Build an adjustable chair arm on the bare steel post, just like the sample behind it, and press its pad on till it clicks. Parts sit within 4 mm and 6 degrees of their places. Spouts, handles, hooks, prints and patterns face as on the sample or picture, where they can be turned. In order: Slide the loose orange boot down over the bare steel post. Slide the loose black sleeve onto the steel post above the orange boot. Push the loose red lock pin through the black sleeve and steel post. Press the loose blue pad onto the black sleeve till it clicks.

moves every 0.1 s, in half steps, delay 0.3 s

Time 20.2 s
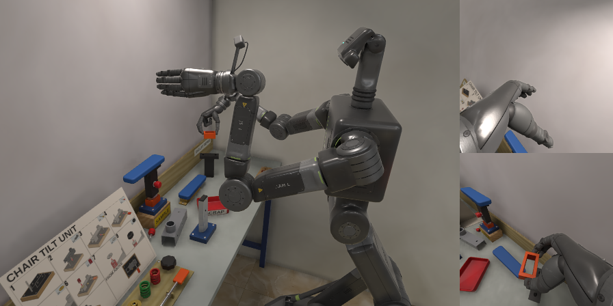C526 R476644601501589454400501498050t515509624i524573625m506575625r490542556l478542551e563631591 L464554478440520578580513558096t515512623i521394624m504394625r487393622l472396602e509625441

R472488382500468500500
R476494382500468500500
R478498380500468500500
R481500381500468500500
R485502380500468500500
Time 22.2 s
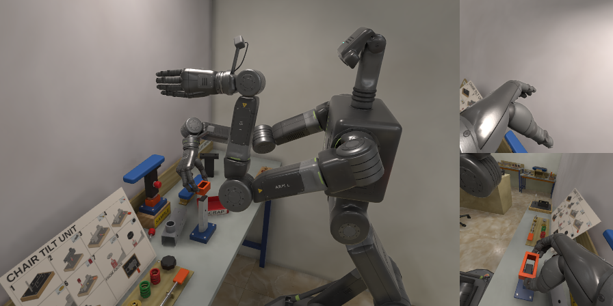C526 R476656495542588478452501412050t515509624i524573625m506575625r490543556l478542551e537630551 L464554477440520578580512558096t515512623i521394624m504394625r487393622l472396602e509625441

R503496500
hold
hold
hold
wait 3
R503498500
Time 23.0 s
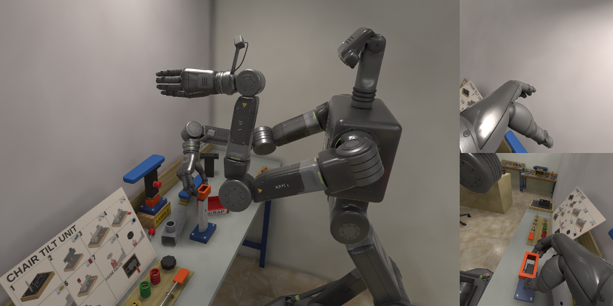C526 R476658495541588479452501412050t515509624i524573625m506575625r490543556l478542551e538632550 L464554477440520578580512558096t515512623i521394624m504394625r487393622l472396602e509625441

R504500502
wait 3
R502502503498498501500
R501506504498496504500
R501510504
R502512503500496503500
R501512502
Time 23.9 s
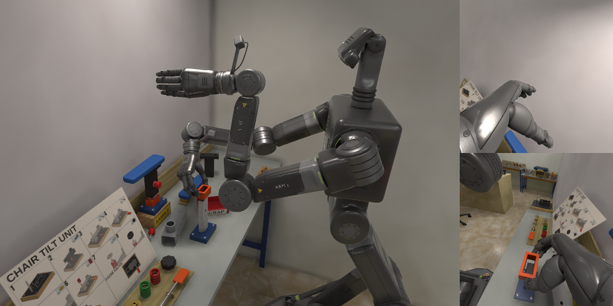C526 R476659495541589478453501412050t515509624i524573625m506575625r490543556l478542551e538632550 L464554477440520578580512558096t515512623i521394624m504394625r487393622l472396602e509625441

R503512500
R502510499
R503512500
R503516500
R503518500
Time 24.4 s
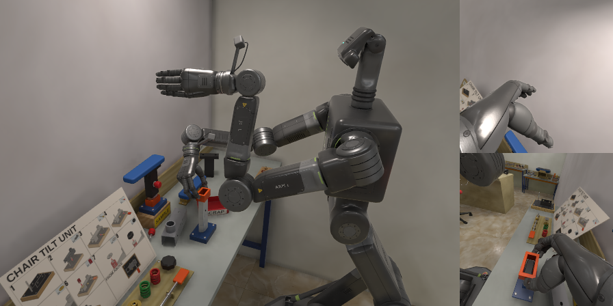C526 R476662496540589479454499411050t515509624i524573625m506575625r490543556l478542551e538633550 L464554477440520578580512558096t515512623i521394624m504394625r487393622l472396602e509625441

R503526500
R504538502
R504552502
R504562502
R504568502
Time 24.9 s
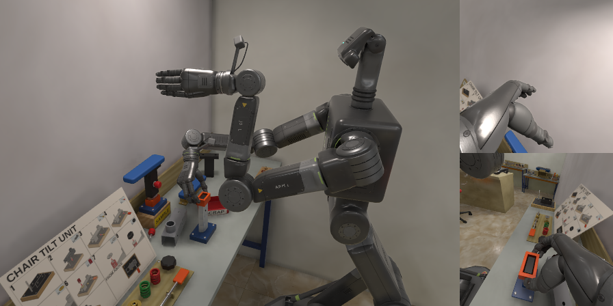C526 R476666495540589479454499411050t515509624i524573625m506575625r490543556l478542551e539634549 L464554477440520578580512558096t515512623i521394624m504394625r487393622l472396602e509625441

R504570502
R503572500
R503570500e492494486
R504564502e490488490
R504552502i498487498m501490498e488486487
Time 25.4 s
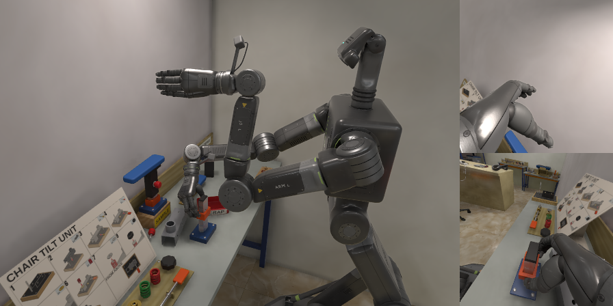C526 R476684495540589479454499411050t515509624i524573625m506575625r490543556l478542551e540637546 L464554477440520578580512558096t515512623i521394624m504394625r487393622l472396602e509625441

R504540502e489486481
R502528503e490486483
R503514500
R503504500
hold
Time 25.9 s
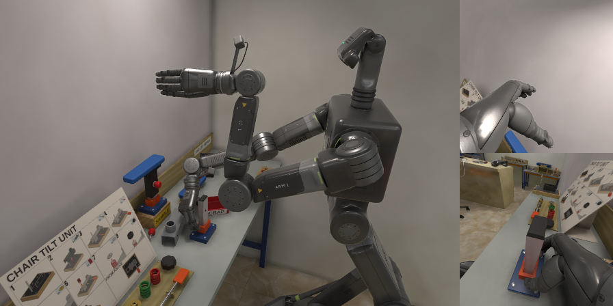C526 R476697496540589479454499411050t515509624i523573626m507575625r490543556l478542551e538635542 L464554477440520578580512558096t515512623i521394624m504394625r487393622l472396602e509625441

hold
hold
R504500502t500512499i499493499m500495499
R503498500t499500500i499500500m500500501
Rt500499500i500501500m500501500
R502492503t500499500i500502500m500502500 L503496498498498501500
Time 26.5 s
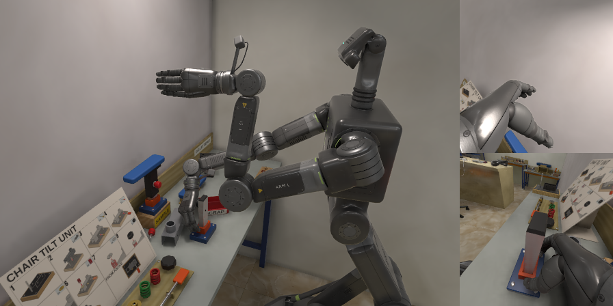C526 R476698495540589479454499411050t516509624i523573626m507575625r490543556l478542551e537634541 L464554477440520578580513558096t515512623i521394624m504394625r487393622l472396602e509625441

R495468511500498503500t500499500i500502500m500502499e494486519 L498496480496492505500e491496460
R488442521t500498500i500502500m500503500e491476539 L491496457491484509500e485492414
R485420541503496508500t500493500i500512499m500511499r500498503l500499503 L483498431485476513500e489494399
R490414561505494511500t500489500i500518499m499515500r500497504 L478498418482472516500e499506420
R500424586508490519500t499492500m499513500r500498506l501498506 L476496412480468517500
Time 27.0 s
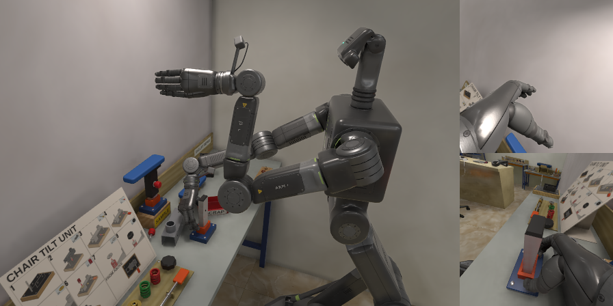C526 R475695497540589479455499411056t516506624i523577626m507578625r490543556l478542551e537633542 L463553475437520575578515561096t515512623i521394624m504394625r487393622l472396602e508625439

R510442603511488522500t499498500i500507500l500499504 L478496415479468515500
R519460612510486525500t500503500l500500503 L478496418478468514500
R521468615509486526500t500503500r500500502l500500502 L477498420478470514500
R524474618510484527500r500500502 L479498429481474511500e514504443
R524474616510484527500r500500502 L485498444486480508500e511502457
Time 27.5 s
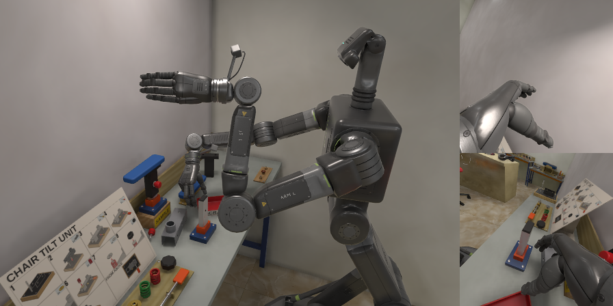C526 R474678516528595488462500408082t515497624i523594625m506594626r490540562l478540557e540629562 L456553453418522554558535574096t515512623i521394624m504394625r487393622l472396602e508625419

R525474617510484527500r500500502l501500501 L492498469492488503500e506498474
R525474617508486529500 L499498488e501500492
R522474617507486530500 L503496500500498500500
R525476617507486530500l500499501
R525474617505484528500
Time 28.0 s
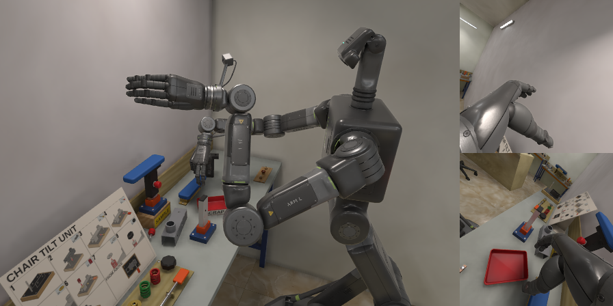C526 R478672545505600498474500403080t515499624i523594626m506594626r490540565l479540559e553628583 L451553439409522536542548577096t515512623i521394624m504394625r487393622l472396602e511626407

R524476616505484528500
R522476617505484528500
R522476617504486529500
R524476618504486529500
R521480615504486529500
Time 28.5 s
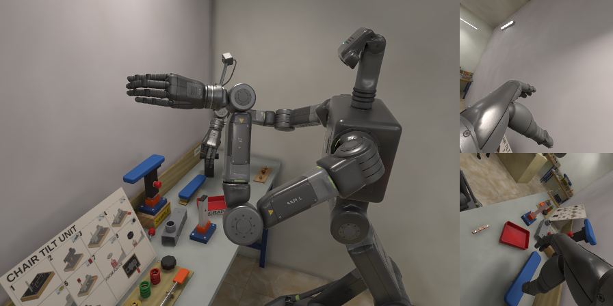C526 R483666575480598502487500401080t515499624i523594626m506594626r490540566l479539560e567626597 L451553439409522535541548577096t515512623i521394624m504394625r487393622l472396602e510626407

R517488609503486528500
R510500596500488524500
R500516569501490519500
R491524536501494512500
R491518511
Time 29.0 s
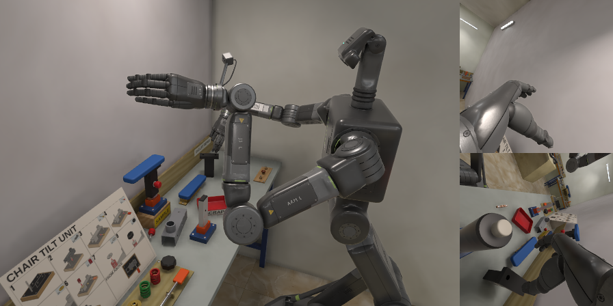C526 R487662604456590500499500400080t515499624i523594626m506594626r490540566l479539560e576622604 L451553439409522535541548577096t515512623i521394624m504394625r487393622l472396602e510626407

R497506502
hold
hold
L503498498
hold
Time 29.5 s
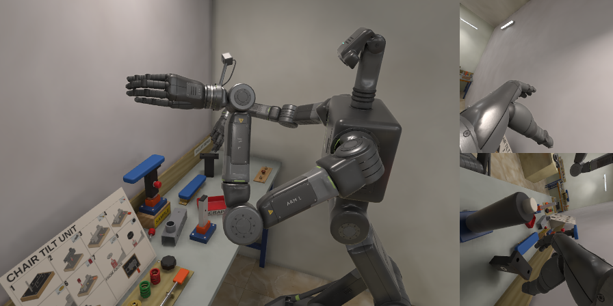C526 R485666611450586499503500400080t515499624i523594626m506594626r490540566l479539560e573622603 L451553439409522535542548577096t515512623i521394624m504394625r487393622l472396602e510626407

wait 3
R499496496 L504498495
hold
R499496496 L504498495
hold
L502498496
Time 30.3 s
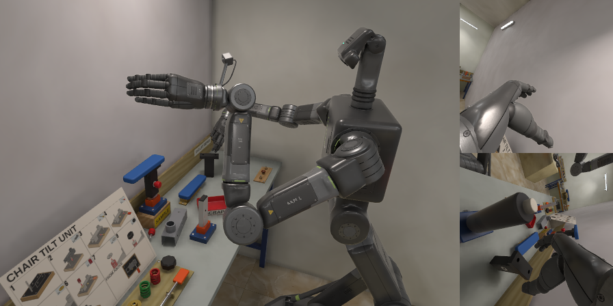C526 R485666611450587499503500400080t515499624i523594626m506594626r490540566l479539560e573622603 L451553439409522535542548577096t515512623i521394624m504394625r487393622l472396602e510626407

hold
R498504497t500505500i500496500m500495500
R492520496
R486534495t500505500i500496500m500495500
R484540494t500505500i500496500m500495500
R482538496i500496500m500495500
R483534497t500504500i500496500m500495500
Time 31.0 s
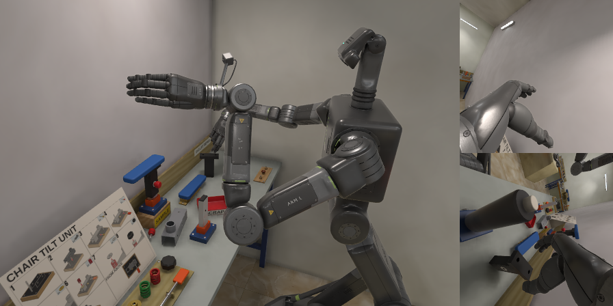C526 R484668611450587499503500400073t515503624i523591626m506590626r490540566l479539560e572623602 L451553439409522535541548577096t515512623i521394624m504394625r487393622l472396602e510626407

R488528497t500504500i500496500m500495500
R490520497t500504500i500496500m500495500
R496512498t500504500i500495500m500495500
R499504498t500504500i500495500m500495500
Rt500504500i500495500m500494500
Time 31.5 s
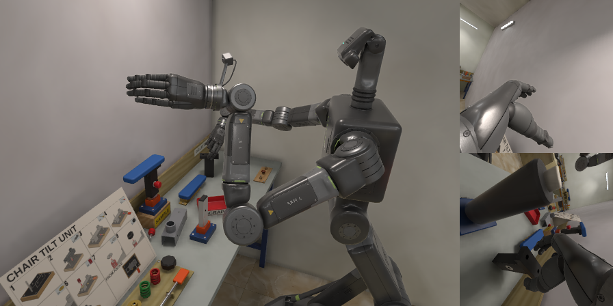C526 R480677610450587499503500400060t515509624i523585625m506583626r490540566l479539560e564624597 L451553439409522535542548577096t515512623i521394624m504394625r487393622l472396602e510626407

Rt500504500i500495500m500494500
Rt500504500i500495500m500494500
Rt500504500i500495500m500494500
Rt500504500i500495500m500494500
Rt500504500i500495500m500494500
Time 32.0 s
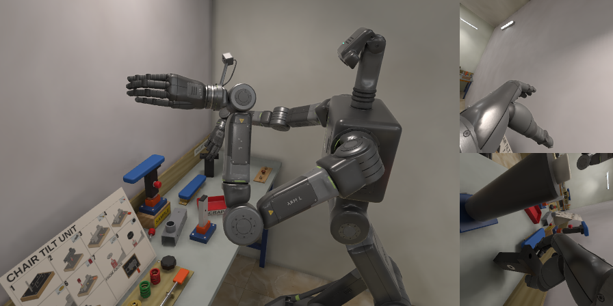C526 R479679610450586499503500400047t515515624i523578626m506575626r490540566l479539560e562623595 L451553439409522535541548577096t515512623i521394624m504394625r487393622l472396602e510626407

Rt500505500i500495500m500494500
Rt499500500i500495500m500500499
Ri500495500
Ri500497500
Rt501513498i500496499m500493498r500500499l500501499
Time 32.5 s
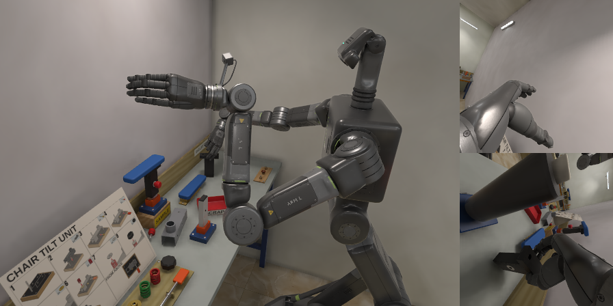C526 R479679610450586499503500400034t515519625i523570626m506567626r490540566l479539560e562623595 L451553439409522535541548577096t515512623i521394624m504394625r487393622l472396602e510626407

Rt502523495i499493498m499488497r500500497l501500497
Rt503529492i499489496m499486495l501500497
Ri499488496r500500497l501501497
Ri499487496m500486494r500500497l501500497
Rr500500497l500500498
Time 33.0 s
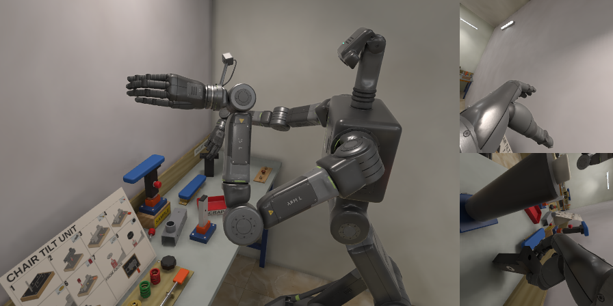C526 R479679610450587499503500400031t515520624i523567626m506566625r490540565l479539559e562623595 L451553439409522535542548577096t515512623i521394624m504394625r487393622l472396602e510626407

Rr500500497l500500498
hold
Rr500501497l500501498
hold
hold
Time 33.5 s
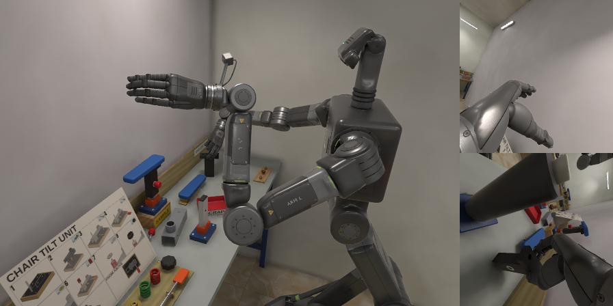C526 R479679610450586499503500400030t515521624i524566625m507566625r490540559l479540554e562623595 L451553439409522535541548577096t515512623i521394624m504394625r487393622l472396602e510626407

R503474493500504500500r499501499l500501499
R501446487500508500500e536496526
R501418477500516500500
R502402464500524500500t503528492r500501499l500501499
R504396450500534500500
R501394443501538502500
R500398438500540503500
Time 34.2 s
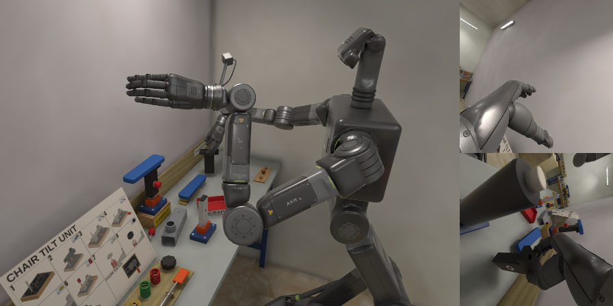C526 R478671608450587502497500400030t515521624i524566625m507566625r490541557l478541552e569623600 L451553439409522535542548577096t515512623i521394624m504394625r487393622l472396602e511626406

R500404438498540501500
R500412436498540501500
R499418434498540501500e503472510
R500426431498540501500
R499434427498540501500
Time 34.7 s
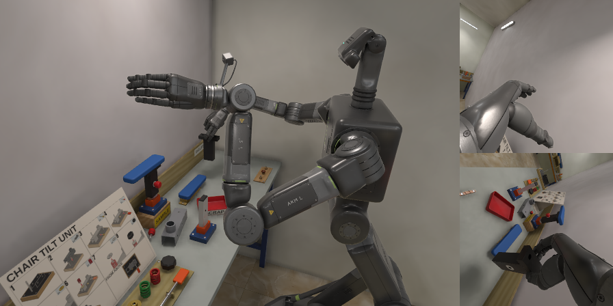C526 R479646596453586518466501406030t516521624i524566625m507566625r490542556l478542551e581620607 L451553439409522535541548578096t515512623i521394624m504394625r487393622l472396602e511626406

R500446421500540500500
R499452417500542500500
R499458412500542500500
R499466410498542501500
R499476407498542501500
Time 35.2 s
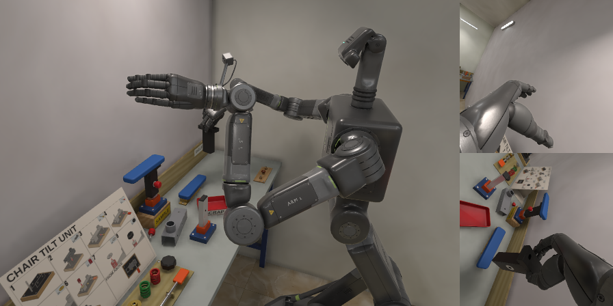C526 R479629580461586533436501423030t516521624i524566625m507566625r490542556l478542551e578615608 L451553439409522535541548578096t515512623i521394624m504394625r487393622l472396602e511626406

R500482404500542500500
R499488400500540500500
R498492395500540500500
R498498395500540500500
R498500395500542500500
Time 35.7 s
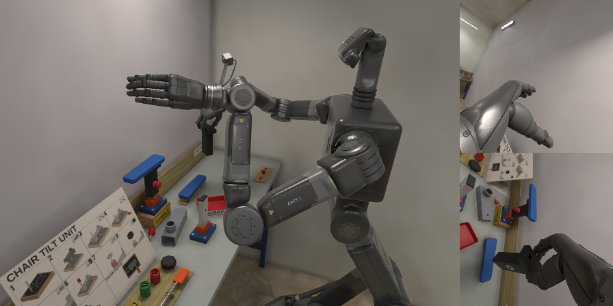C526 R478622558475586544413500450030t516521624i524566625m507566625r490542556l478542551e561614598 L451553439409522535541548578096t515512623i521394624m504394625r487393622l472396602e511626406

R500500397500542500500
R501502396500540500500e431472394
R500504394500540500500e439430408
R500506397500540500500e446390415
R499508402500542500500e457380410
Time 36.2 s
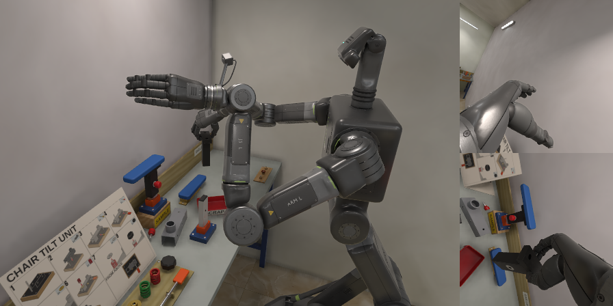C526 R478622532492586550401500484030t516521624i524566625m507566625r490542556l478542551e539613575 L451553439409522535541548578096t515512623i521394624m504394625r487393622l472396602e511626406

R499514407500540500500e468404395
R499524410498538501500e479442389
R500536421498532501500e488476398
R503540449498522501500e495492427
R504540475e498496462
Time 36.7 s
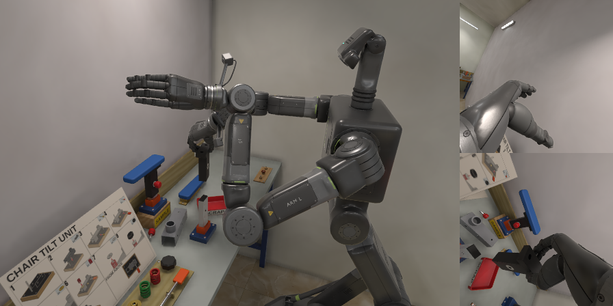C526 R478625507510586551402501518030t516521624i524566625m507566625r490542556l478542551e527591551 L451553438409522535541548578096t515512623i521394624m504394625r487393622l472396602e510626407

R503518493498504501500
R503508500
hold
R503498500
hold
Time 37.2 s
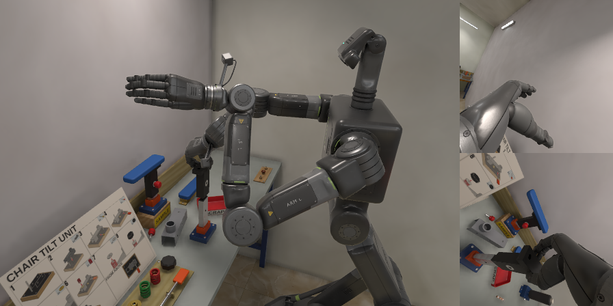C526 R478633495518586548406500534030t516521624i524566625m507566625r490542556l478542551e526587535 L451553438409522535541547578096t515512623i521394624m504394625r487393622l472396602e510626407

hold
hold
hold
hold
hold
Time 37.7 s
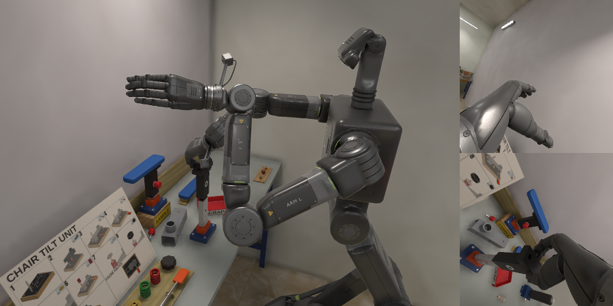C526 R478634495518586548406500535030t516521624i524566625m507566625r490542556l478542551e526588535 L451553438409522535542548578096t515512623i521394624m504394625r487393622l472396602e510626407

hold
R504498505
R505498506
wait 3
R501504502
R502508503502498499500m499485494r500501500
